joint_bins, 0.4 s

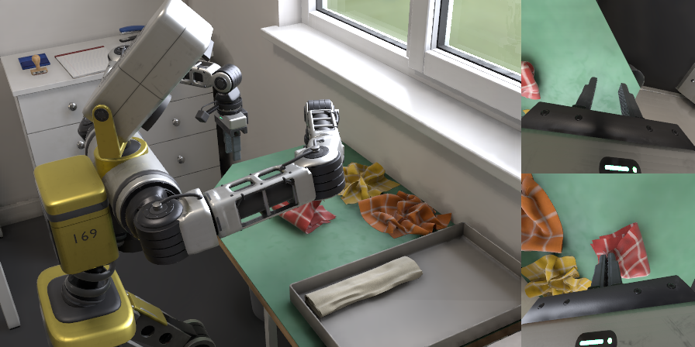R joints 97 7 -97 71 99 -87 -31, 492 11 81, 0 0 -100, -100 -8 0, 3. L joints 116 65 -112 118 100 -86 50, 380 273 102, 0 0 -100, 1 100 0, 40. Torso joints 296. Base. Camera -151 -1078 875, 35 79 -50, 90 -44 -5

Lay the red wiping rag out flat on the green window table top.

129 128 129 128 129 126 128 13 128 128 128 128 128 128 128 92 128 128 128 128
